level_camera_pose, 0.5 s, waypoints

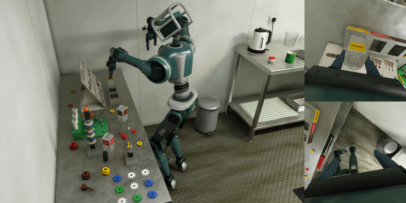R -7 805 2019, 0 100 0, 49 0 87, 110. L -355 1009 1906, -25 97 -7, 27 0 -96, 56. Base. Camera 1157, 0 56 83, 100 0 0
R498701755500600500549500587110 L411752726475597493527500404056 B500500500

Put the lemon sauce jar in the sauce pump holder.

L411757726475597493527500404048
